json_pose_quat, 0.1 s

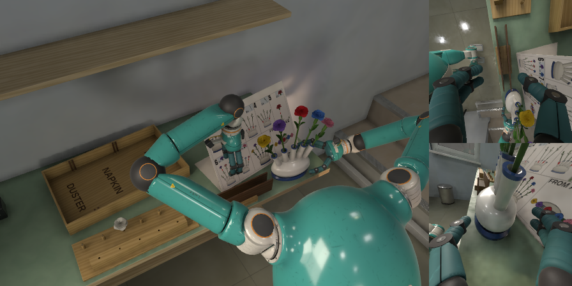R 472 -176 45, 9 99 -15, 96 -4 27, 106, tips 0 -62 146, 12 61 147, -12 62 147. L 370 198 254, 0 0 -100, 100 0 0, 60, tips 0 39 145, 12 -38 147, -12 -38 147. Base. Camera -406 506 1159, 68 -22 -70, -32 -95 -1
{"right": {"position": [0.472, -0.176, 0.045], "rotation": [0.371, -0.483, -0.583, -0.537], "gripper": 0.106, "thumb": [0.000, -0.062, 0.146], "index": [0.012, 0.061, 0.147], "middle": [-0.012, 0.062, 0.147]}, "left": {"position": [0.370, 0.198, 0.254], "rotation": [0.000, -0.706, -0.708, 0.000], "gripper": 0.060, "thumb": [0.000, 0.039, 0.145], "index": [0.012, -0.038, 0.147], "middle": [-0.012, -0.038, 0.147]}, "base": [0.000, 0.000, 0.000]}

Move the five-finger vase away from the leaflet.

{"right": {"position": [0.472, -0.149, 0.043], "rotation": [0.370, -0.483, -0.582, -0.539], "gripper": 0.109, "thumb": [0.000, -0.064, 0.145], "index": [0.012, 0.063, 0.146], "middle": [-0.012, 0.063, 0.146]}, "left": {"thumb": [0.000, 0.040, 0.146], "index": [0.012, -0.039, 0.146], "middle": [-0.012, -0.038, 0.146]}}
